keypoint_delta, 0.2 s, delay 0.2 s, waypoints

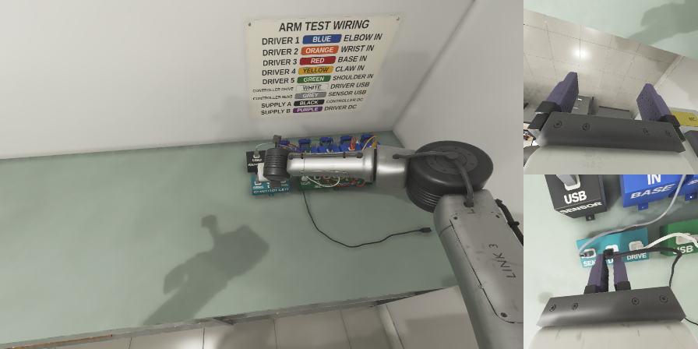R 33 557 428, -5 89 46, 99 0 11, 12. L -386 253 10, 0 100 0, 98 0 17, 94. Base. Head -10 52. Camera 1471, 0 79 62, 100 0 0

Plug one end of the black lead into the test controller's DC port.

R500518500512502500489502497 L500500500 B501500500 E504500
